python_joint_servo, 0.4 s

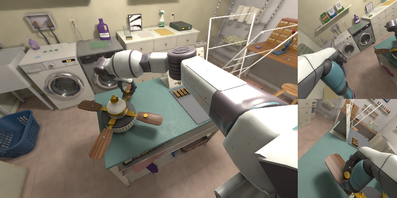R joints 97 21 -98 70 69 -109 150, 790 -156 122, 0 1 -100, -20 -98 -1, 37, tips 21 30 153, 33 86 155, 9 87 155. L joints 13 84 46 125 90 -98 31, 454 477 558, 0 0 -100, -100 0 0, 119, tips 21 14 152, 30 -130 154, 6 -130 154. Torso joints 529. Base. Head -25 46. Camera 150 -34 686, 63 -29 -72, -42 -91 0
right.servo_j([1.692, 0.359, -1.713, 1.216, 1.203, -1.908, 2.626])
right.gripper.move(0.037)
right.move_thumb(0.021, 0.030, 0.153)
right.move_index(0.033, 0.086, 0.155)
right.move_middle(0.009, 0.087, 0.155)
left.servo_j([0.232, 1.462, 0.798, 2.180, 1.563, -1.708, 0.533])
left.gripper.move(0.119)
left.move_thumb(0.021, 0.014, 0.152)
left.move_index(0.030, -0.130, 0.154)
left.move_middle(0.006, -0.130, 0.154)
torso.move(0.529)
base.move(0.000, 0.000, 0.000)
head.move(-0.437, 0.804)

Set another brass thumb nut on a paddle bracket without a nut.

right.servo_j([1.722, 0.367, -1.721, 1.237, 1.226, -1.919, 2.631])
right.gripper.move(0.036)
right.move_thumb(0.021, 0.029, 0.153)
right.move_index(0.034, 0.086, 0.155)
right.move_middle(0.009, 0.086, 0.155)
left.servo_j([0.235, 1.462, 0.802, 2.179, 1.565, -1.710, 0.533])
torso.move(0.528)
head.move(-0.436, 0.804)
